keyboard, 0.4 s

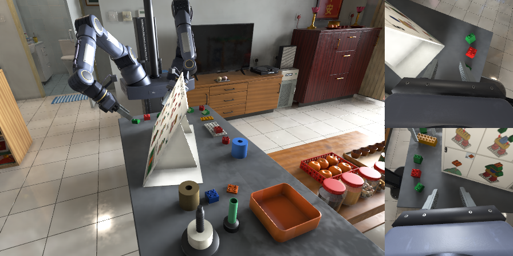R -289 377 851, 58 76 29, 46 0 -89, 54. L -133 394 1010, -52 74 -43, -64 0 77, 54. Base. Camera 483, -1 47 88, 100 2 0

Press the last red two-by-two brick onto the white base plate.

L> a67 f16 w14 i1 e16 l1
